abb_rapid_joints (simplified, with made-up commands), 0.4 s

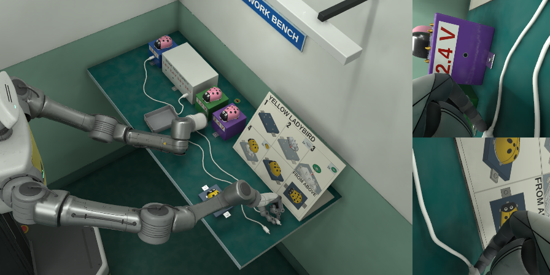R joints 77 45 -101 56 42 -34 32, 907 -397 29, 26 -59 -77, 91 41 0, 1, tips 17 38 134, 17 61 135, 7 49 67, -11 47 60. L joints 50 -1 -27 63 -27 -93 22, 762 139 15, -5 64 -77, -100 -8 0, 8, tips 16 -34 134, 16 -69 136, 7 -47 80, -11 -44 71. Torso joints 652. Base. Camera 277 -1080 1661, 25 55 -80, 94 -34 6
T_ROB_R: MoveAbsJ [77.0,44.5,-101.3,55.9,42.5,-33.8,32.0], v10, fine, tool0;
T_ROB_R: g_MoveTo 0.6;
T_ROB_R: Set_thumb [16.5,38.4,134.3];
T_ROB_R: Set_index [17.2,61.4,135.3];
T_ROB_R: Set_middle [7.3,48.9,67.4];
T_ROB_R: Set_ring [-10.8,46.7,60.3];
T_ROB_L: MoveAbsJ [49.9,-0.5,-27.2,62.5,-26.8,-93.3,22.3], v10, fine, tool0;
T_ROB_L: g_MoveTo 7.8;
T_ROB_L: Set_thumb [15.9,-34.1,134.1];
T_ROB_L: Set_index [16.2,-69.1,136.1];
T_ROB_L: Set_middle [6.7,-47.1,79.7];
T_ROB_L: Set_ring [-11.1,-43.6,71.2];
Set_torso [651.7];
Set_base [0.0,0.0,0.0];

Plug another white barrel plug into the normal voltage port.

T_ROB_R: g_MoveTo 0.0;
T_ROB_R: Set_thumb [17.6,50.9,130.2];
T_ROB_R: Set_index [19.3,48.7,130.3];
T_ROB_R: Set_middle [7.2,48.1,68.0];
T_ROB_R: Set_ring [-10.8,46.8,60.3];
T_ROB_L: MoveAbsJ [49.8,-0.6,-27.2,62.6,-26.7,-93.5,22.2], v10, fine, tool0;
T_ROB_L: g_MoveTo 0.0;
T_ROB_L: Set_thumb [16.2,-39.2,134.0];
T_ROB_L: Set_index [17.4,-59.0,135.2];
T_ROB_L: Set_middle [6.6,-47.4,79.1];
T_ROB_L: Set_ring [-11.0,-43.6,71.2];
Set_base [-0.1,0.0,0.0];
